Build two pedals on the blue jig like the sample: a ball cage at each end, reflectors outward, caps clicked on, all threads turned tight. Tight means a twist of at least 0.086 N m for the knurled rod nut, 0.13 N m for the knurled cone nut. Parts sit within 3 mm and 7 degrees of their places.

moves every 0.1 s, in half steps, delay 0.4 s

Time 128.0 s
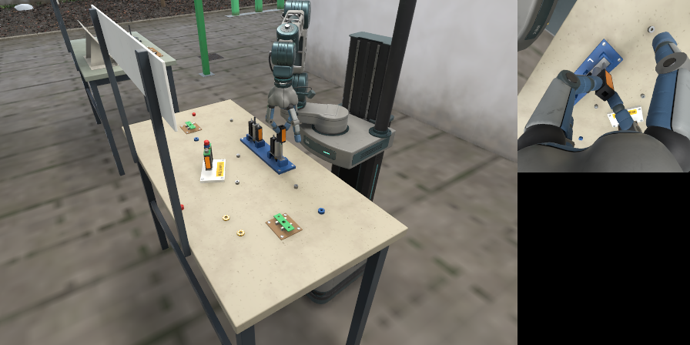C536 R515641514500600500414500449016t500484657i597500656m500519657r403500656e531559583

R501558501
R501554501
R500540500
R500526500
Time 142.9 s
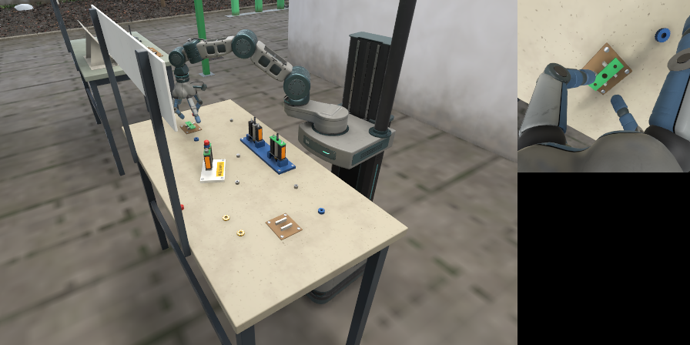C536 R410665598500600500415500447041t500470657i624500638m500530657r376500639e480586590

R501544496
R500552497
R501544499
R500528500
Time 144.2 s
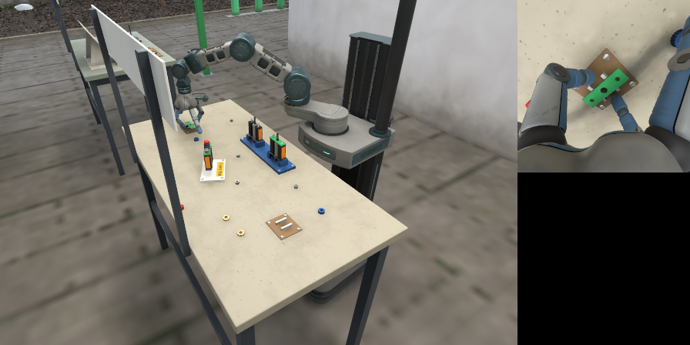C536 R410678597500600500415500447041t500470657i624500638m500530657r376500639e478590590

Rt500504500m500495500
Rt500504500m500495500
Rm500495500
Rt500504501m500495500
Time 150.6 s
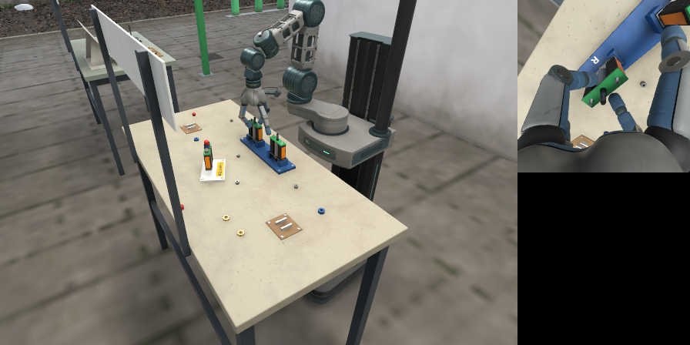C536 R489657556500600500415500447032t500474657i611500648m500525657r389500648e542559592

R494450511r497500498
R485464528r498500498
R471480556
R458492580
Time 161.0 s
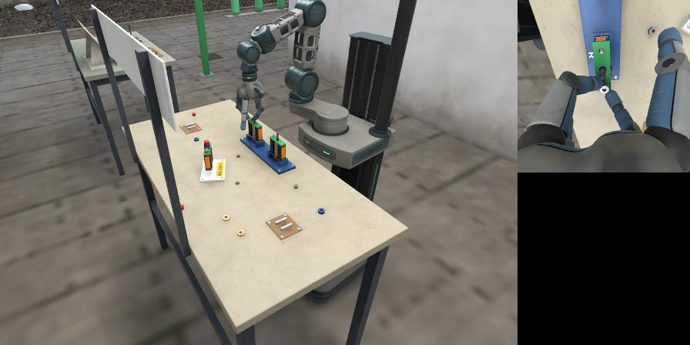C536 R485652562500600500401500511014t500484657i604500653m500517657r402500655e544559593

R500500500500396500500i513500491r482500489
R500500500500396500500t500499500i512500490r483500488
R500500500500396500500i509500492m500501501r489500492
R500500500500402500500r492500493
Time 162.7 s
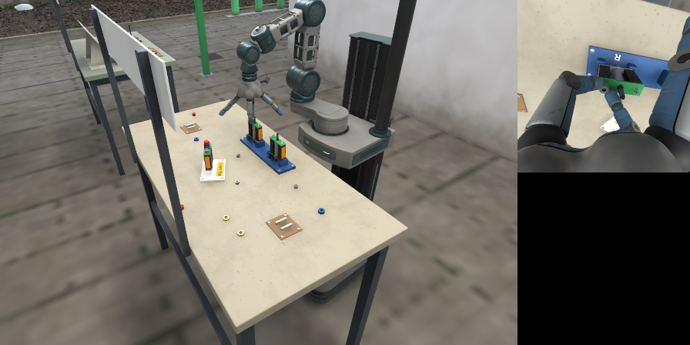C536 R485653562500600500496500400011t500485658i624500638m500515658r376500638e543559593

R500500500500604500500t500508496i493500505r507500506
R501500501500604500500i493500505r507500505
R500500500500604500500i493500505r507500505
R500498500500604500500i493500505r506500504
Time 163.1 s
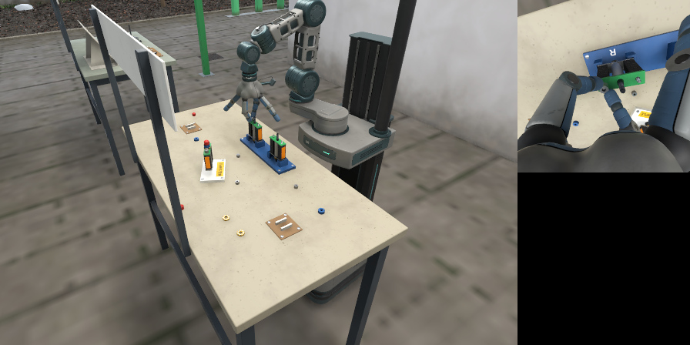C536 R485653562500600500439500421009t500486657i619500642m500514658r380500642e543559594

R500498500500604500500i493500505r507500505
R499500499500596500500i493500504r507500504
R500500500500560500500i492500504r505500503
R500498500500522500500i493500504r501500500
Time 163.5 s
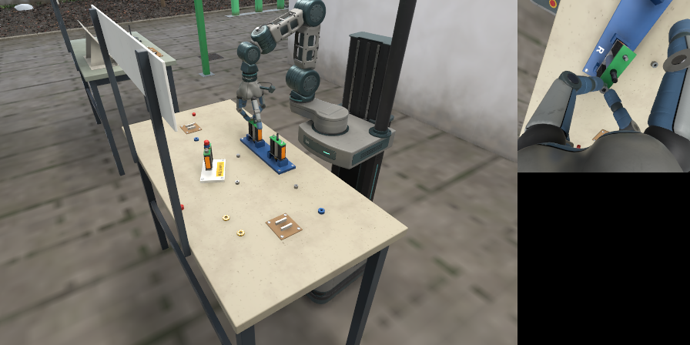C536 R485653562500600500403500477009t500486657i612500647m500514657r388500648e544559593

Ri493500503r502500501
Rr503500502
R500500500t500506497i498500501m500491495r503500502
Rt500502499i502500499m500497498r500500499
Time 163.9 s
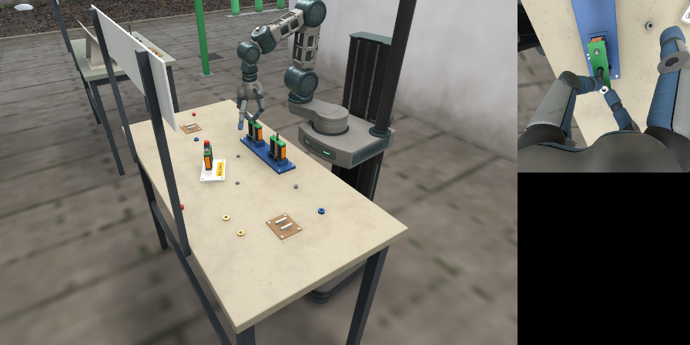C536 R485653562500600500408500540009t500486657i604500652m500514657r395500653e544559593

R500500500500492500500t500499500i503500499m500501500r498500498
R500500500500456500500t500497500m500503500
R500498500500418500500t500496500m500504500r498500499
R500498500500400500500
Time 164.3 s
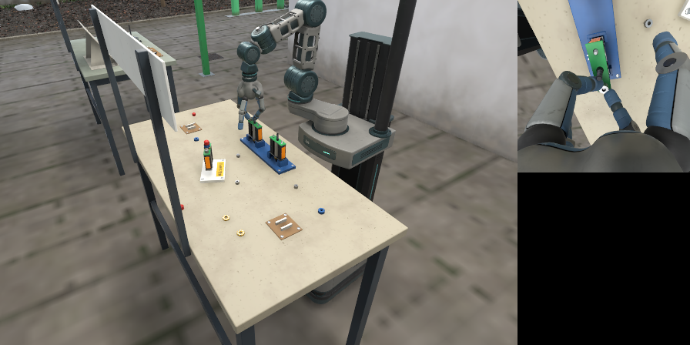C536 R485653562500600500409500541009t500486657i597500655m500514657r397500654e544559593

R500500500500396500500i503500498m500503500r497500499
R500500500500394500500i513500492r490500494
R500500500500396500500t500499500i515500491r486500491
R500500500500396500500i514500491
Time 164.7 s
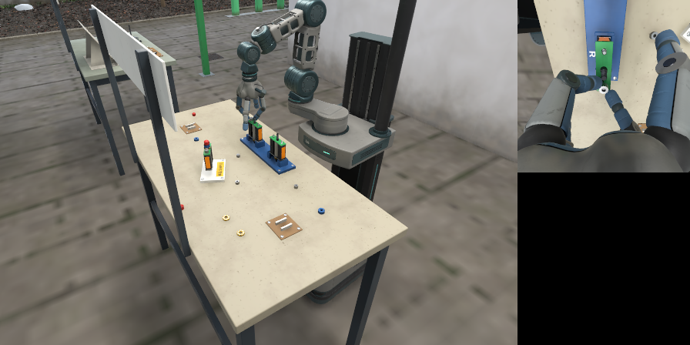C536 R485653562500600500401500511015t500483657i600500654m500517658r396500652e544559593

R500500500500396500500i511500492r492500493
R500500500500396500500i510500492r494500495
R500500500500402500500r495500495
R500500500500440500500
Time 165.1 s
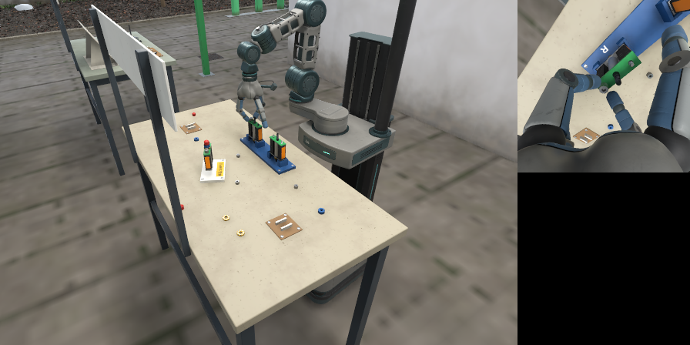C536 R485652562500600500422500438020t500481657i610500649m500520658r387500648e544559593

R500500500501478501500
hold
Rr499500499
Rt500504501m500495500
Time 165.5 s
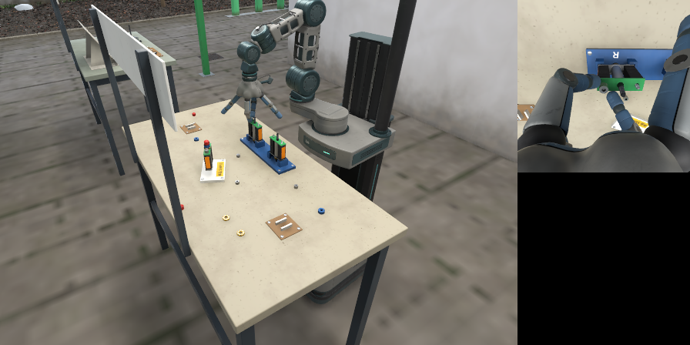C536 R485653562500600499492499400021t500480657i623500639m500520658r378500640e544559594

hold
R500500500500502500500t500505500m500495500
Rt500506500m500494500
R500500500500510500500t500506500m500499500
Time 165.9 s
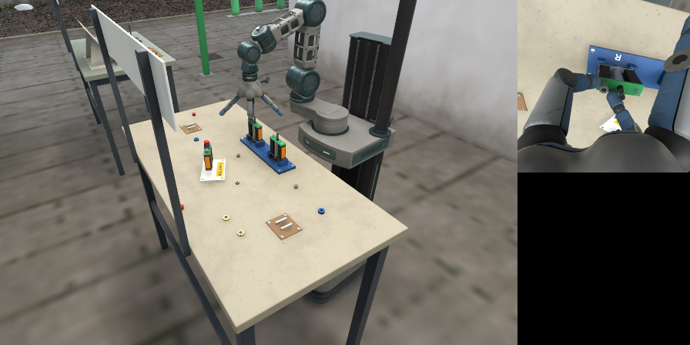C536 R485653562499600500497500400021t500480657i624500638m500520658r377500639e544559594

R500500500500544500500t500503498m500495497
R500500500499582499500t500505496i498500502m500490494r502500502
R501502499499600499500t500507495i494500505m500485492r506500505e494498503
R500500500500604500500i493500506m500487493r507500506
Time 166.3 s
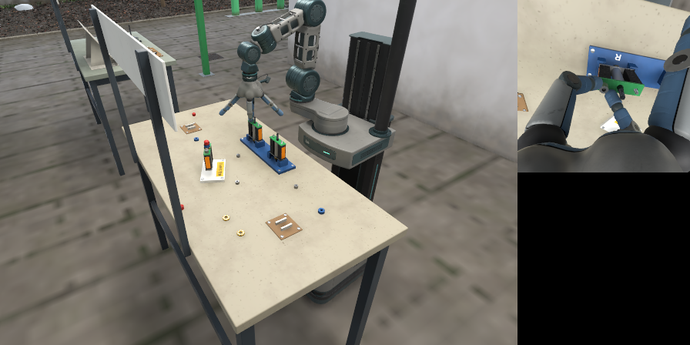C536 R485653562499600500496500400012t500485658i624500638m500516658r376500638e544559594

R500498500500604500500t500508496i493500506r507500506
R499500499500604500500i493500505r507500505
R500500500500604500500i493500505r507500505
R500498500500604500500i493500505r507500505
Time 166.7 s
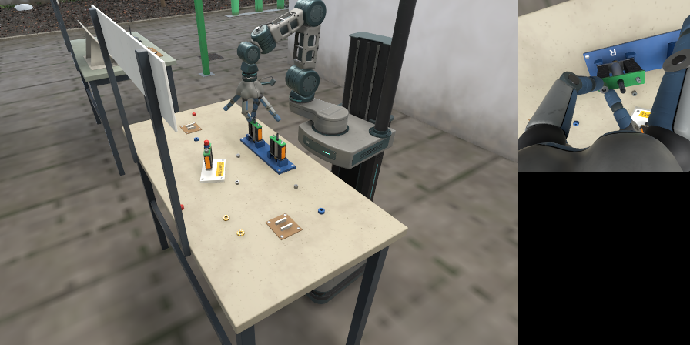C536 R485653562500600500447500415010t500486657i622500640m500514657r378500640e544559594

R500498500500604500500i493500505r507500505
R500500500500596500500i493500505r507500505
R500498500500560500500
R500498500500522500500i498500501r502500501
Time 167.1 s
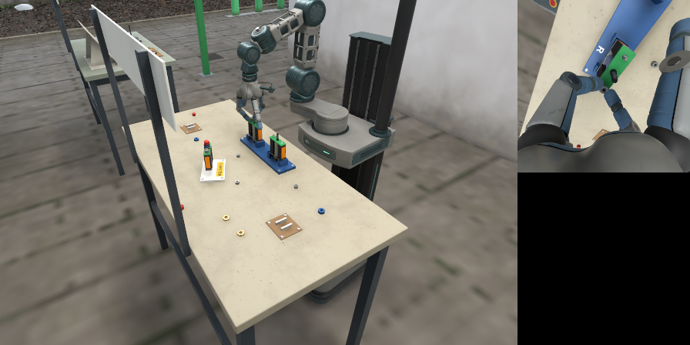C536 R485653562500600500403500476009t500486657i613500647m500514657r387500647e544559593

Ri502500499r498500499
hold
Rt500506497i500500499m500491496r499500500
Rt500502499i498500501m500497499r502500501
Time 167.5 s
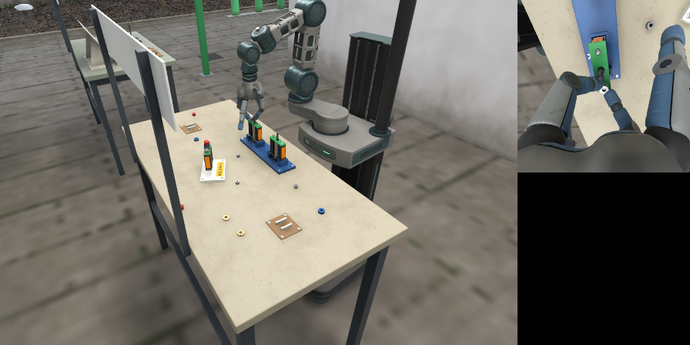C536 R485653562500600501409500541009t500486657i606500652m500514657r394500652e544559593

R500500500499492501500t500499500m500501500
R500500500500456500500t500497500m500503500
R500500500500418500500t500496500m500504500
R499500499500400500500
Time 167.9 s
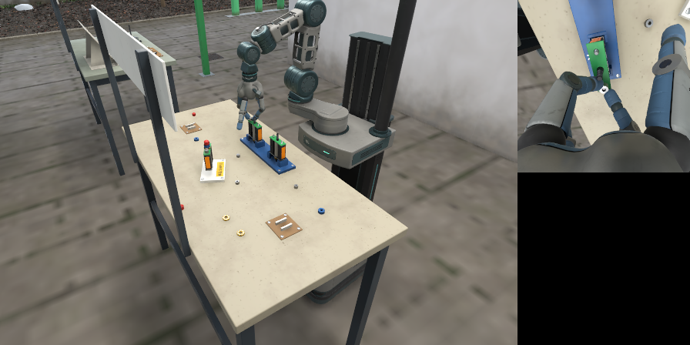C536 R485653562500600500409500541010t500486657i607500652m500515657r393500651e544559593

R500500500500396500500t500497500i503500498r496500498
R500500500500394500500i511500493r489500492
R500500500500396500500i512500491m500501500r486500490
R500498500500396500500i511500491r488500491
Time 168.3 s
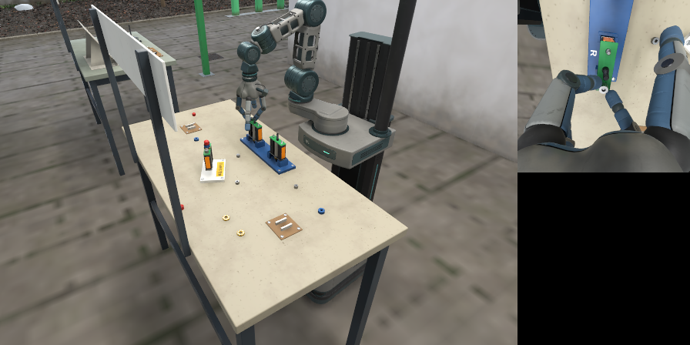C536 R485653562500600500400500492017t500482658i605500652m500518658r395500653e544559593

R500498500501396499500i508500494r491500492
R500500500501396499500i506500495
R500502500500404500500i505500495r496500496
R500500500499440501500
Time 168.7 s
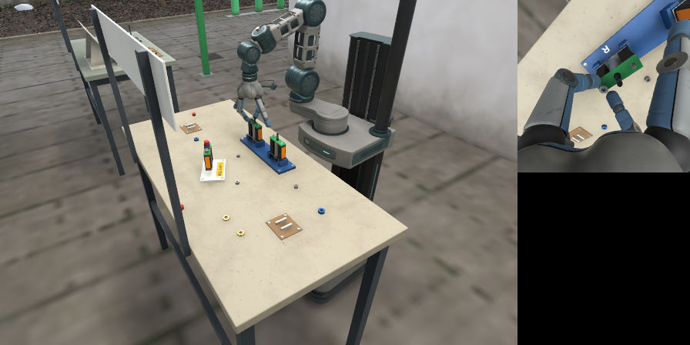C536 R485653562500600500428500431020t500480657i615500646m500519658r384500645e544559593

R500500500501478501500
Rr499500499
R500500500500500500500i501500499
hold
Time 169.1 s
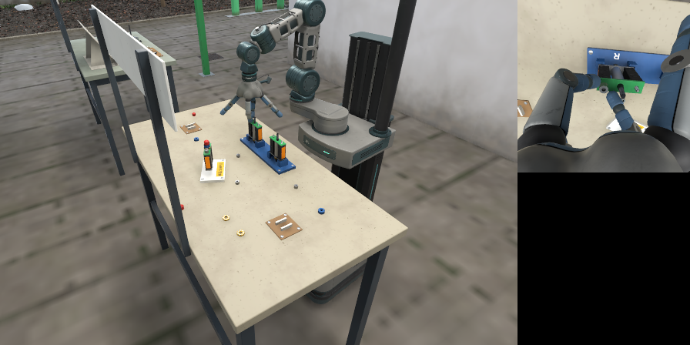C536 R485653562500600500492500400020t500480657i622500640m500520658r377500639e543559593

hold
R500500500500502500500t500505500m500494500
hold
Rt500505500
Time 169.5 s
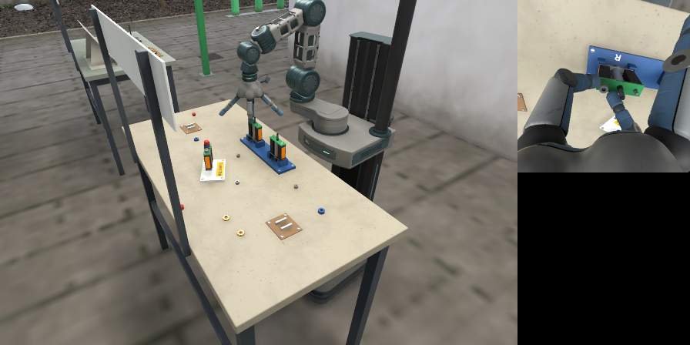C536 R485653562500600500496500400020t500480657i623500639m500520658r376500639e543559593

R500500500500508500500t500505500m500497500
R500500500500544500500t500501499m500497498
R500500500500582500500t500504498i499500501m500492496r501500501
R500500497500600500500t500506496i495500504m500487493r504500504e497500503
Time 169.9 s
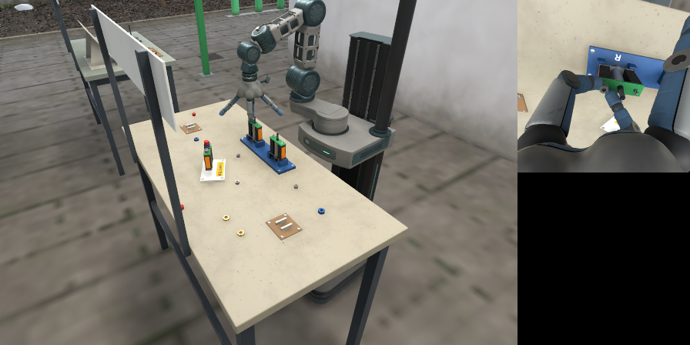C536 R485653562500600500496500400013t500484658i624500638m500516658r376500639e544559594

R499500499500604500500t500508496i493500506m500486493r507500506
R501500501500606500500i493500506r507500506
R500500500500604500500i493500505r507500506
R500498500500604500500i493500505r507500505
